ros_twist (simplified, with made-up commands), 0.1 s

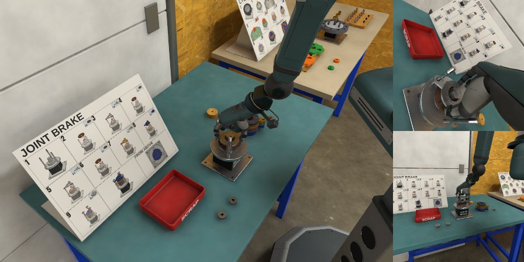R 213 475 118, 9 -1 -100, 21 98 1, 39, tips 14 9 124, 15 82 125, 6 45 63. Base. Camera -464 643 790, 73 -7 -69, -10 -100 0

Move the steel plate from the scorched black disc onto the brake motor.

twist: {linear: {x: -0.009, y: 0.002, z: -0.006}, angular: {x: 0.00, y: 0.00, z: 0.00}}
gripper: {position: 0.024}
thumb: {thumb_x: 0.000, thumb_y: 0.000, thumb_z: 0.000}
index: {index_x: 0.000, index_y: 0.000, index_z: 0.000}
middle: {middle_x: 0.000, middle_y: 0.000, middle_z: 0.000}
cmd_vel: {linear: {x: 0.000, y: 0.000}, angular: {z: 0.00}}
